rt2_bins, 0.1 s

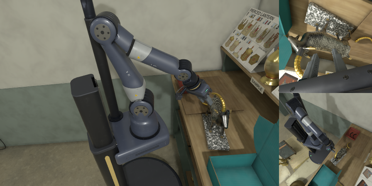R 343 -107 251, 53 -13 -84, -17 95 -26, 33. Base. Camera -132 -596 792, 24 77 -59, 93 -37 -10

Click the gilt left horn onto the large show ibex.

0 127 138 122 118 142 149 178 128 128 128
